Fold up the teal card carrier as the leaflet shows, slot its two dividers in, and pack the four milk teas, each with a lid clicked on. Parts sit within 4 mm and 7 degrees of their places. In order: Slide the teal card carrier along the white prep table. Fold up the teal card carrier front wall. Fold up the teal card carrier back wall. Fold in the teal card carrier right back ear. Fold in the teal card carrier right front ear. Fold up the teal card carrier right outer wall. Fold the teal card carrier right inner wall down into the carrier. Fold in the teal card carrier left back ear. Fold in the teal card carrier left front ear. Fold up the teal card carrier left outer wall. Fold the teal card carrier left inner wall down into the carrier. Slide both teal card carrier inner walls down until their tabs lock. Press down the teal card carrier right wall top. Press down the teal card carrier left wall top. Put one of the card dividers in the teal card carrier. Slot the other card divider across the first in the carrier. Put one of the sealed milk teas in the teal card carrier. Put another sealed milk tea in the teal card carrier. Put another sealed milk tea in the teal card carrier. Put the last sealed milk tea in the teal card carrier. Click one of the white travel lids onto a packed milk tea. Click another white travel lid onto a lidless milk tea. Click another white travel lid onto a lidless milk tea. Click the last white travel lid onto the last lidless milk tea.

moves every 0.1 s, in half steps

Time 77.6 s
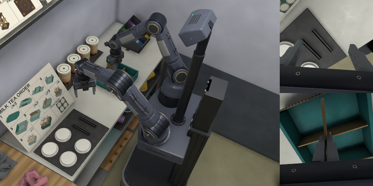C551 R497865593500600500569500573002e549751571 L457845522500600500596500527088e505754469

R512534512500490500500
R503530501500480500500
R498524496500472500500
R497520495500468500500
R499524494500476500500
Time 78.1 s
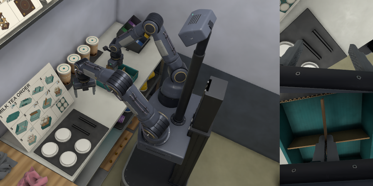C551 R497872594500600500552500585002e545754574 L457845522500600500596500527088e505754468

R500534496500486500500
R502540499
R502542499
R502532499
R502520499
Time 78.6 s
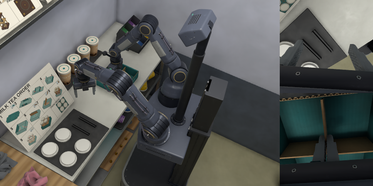C551 R497881594501600500549500587002e539758576 L457845522500600500596500527088e505754468

R502512499
R502510499
hold
hold
hold
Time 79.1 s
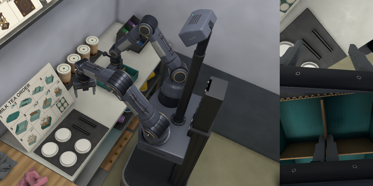C551 R497882594500600500549500587002e538759576 L457845522500600500596500527088e504754469

hold
R502504499500500500511
R502500499500500500516
hold
hold
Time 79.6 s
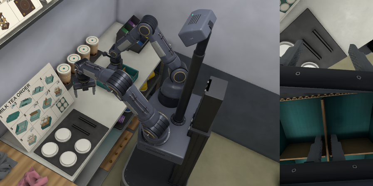C551 R497882593500600500549500587016e539759576 L457845522500600500596500527088e505754469

R502498499
R502492499
R502468499
R500442500500500500540
R495420504501498502540
